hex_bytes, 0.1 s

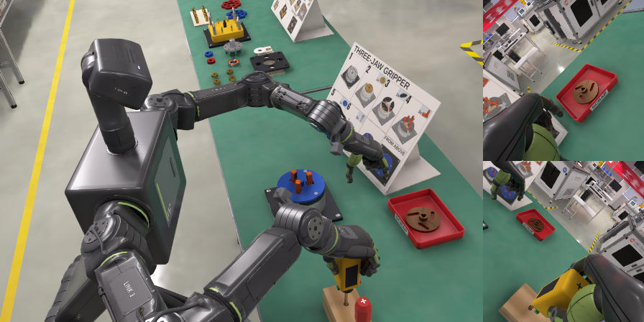R 115 794 619, 2 100 2, 92 -2 40, 35, tips 19 22 124, 19 73 126, 4 71 125, -13 65 121, -28 67 109. L 228 889 975, 2 100 -3, -100 2 4, 51, tips 15 -2 125, 15 -92 126, 7 -44 74, -10 -41 66, -21 -39 60. Base. Camera 1003, -8 63 77, 99 12 0

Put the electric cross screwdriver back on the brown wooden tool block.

7FC80085B800800800CB4800800800800800800800800800800800800800800800800800800800800800789800800800800800800800800800800800800800800800800800800
